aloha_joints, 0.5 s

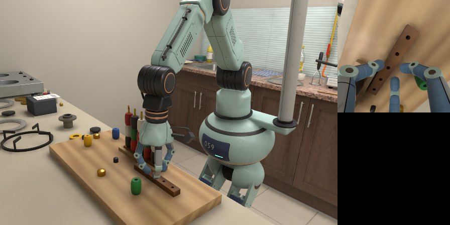R joints -14 31 95 -2 46 16, 498 132 69, 0 0 -100, 100 0 0, 30, tips 0 -28 146, 16 12 144, -16 12 144. Torso joints 279. Base. Camera 908 625 450, -64 -70 -31, -74 67 4
[-0.252, 0.548, 1.661, -0.041, 0.805, 0.281, 0.21, 0.000, -0.028, 0.146, 0.016, 0.012, 0.144, -0.016, 0.012, 0.144, 0.279, 0.000, 0.000, 0.000]

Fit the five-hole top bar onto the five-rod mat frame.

[-0.235, 0.545, 1.669, -0.038, 0.802, 0.262, 0.32, 0.000, -0.031, 0.146, 0.026, 0.015, 0.146, -0.025, 0.015, 0.146, 0.279, 0.000, 0.000, 0.000]
